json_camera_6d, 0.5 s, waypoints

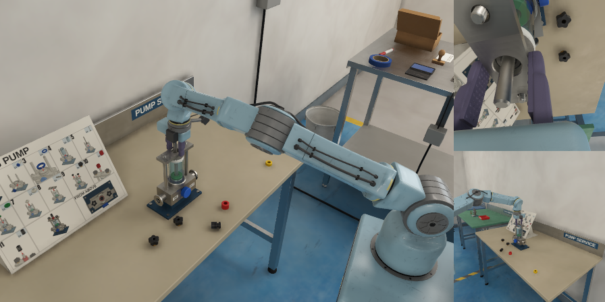R -144 1 1252, -5 80 59, 79 40 -47, 39. Base. Camera 1752, 5 -80 -59
{"arm": {"position": [-0.144, 0.001, 1.252], "rotation": [0.610, -0.443, 0.657, 0.791, 0.396, -0.467], "gripper": 0.039}, "base": [0.000, 0.000, 0.000]}

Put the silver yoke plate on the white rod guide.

{"arm": {"position": [-0.144, 0.012, 1.258], "rotation": [0.610, -0.444, 0.656, 0.791, 0.397, -0.467], "gripper": 0.055}, "base": [0.000, 0.000, 0.000]}
